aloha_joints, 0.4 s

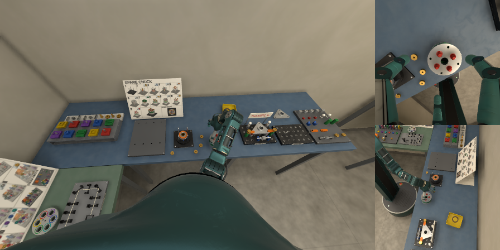R joints 20 29 82 33 -87 127, 562 -108 132, 0 0 -100, -78 -62 0, 128, tips 0 -72 153, 62 36 153, -63 36 152. Torso joints 812. Base. Head 8 54. Camera 102 10 837, 58 8 -81, 14 -99 0
[0.341, 0.501, 1.428, 0.575, -1.519, 2.224, 0.86, 0.000, -0.072, 0.153, 0.062, 0.036, 0.153, -0.063, 0.036, 0.152, 0.812, 0.000, 0.000, 0.000, 0.139, 0.951]

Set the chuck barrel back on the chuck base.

[0.387, 0.518, 1.327, 0.600, -1.478, 2.134, 0.86, 0.000, -0.071, 0.153, 0.063, 0.036, 0.153, -0.063, 0.036, 0.153, 0.812, 0.000, 0.000, 0.000, 0.138, 0.951]
